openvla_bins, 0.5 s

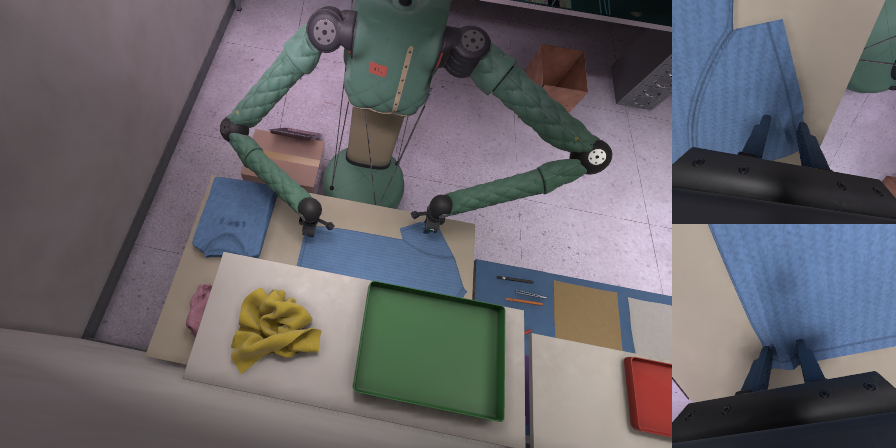R -104 27 1518, -4 38 92, -18 91 -38, 34. L 389 11 1543, -4 37 93, 19 -91 37, 37. Camera 1434, 4 -38 -93

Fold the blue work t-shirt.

128 129 128 128 128 128 24 128 128 128 128 127 128 26
